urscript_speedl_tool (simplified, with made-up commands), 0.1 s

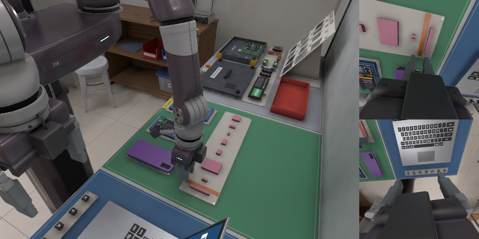R -186 296 213, 0 100 0, -37 0 -93, 94. L 32 523 404, 0 100 0, -46 0 -89, 23. Base. Camera 1362, 2 63 78, 100 -2 0

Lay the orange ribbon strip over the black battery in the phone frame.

right: speedl(in_tool([0.000, 0.000, 0.000, 0.00, 0.00, 0.00]), a=5)
right: rq_move(0)
left: speedl(in_tool([0.004, -0.001, 0.058, 0.00, 0.00, 0.00]), a=5)
left: rq_move(193)
set_base([0.000, 0.000, 0.00])
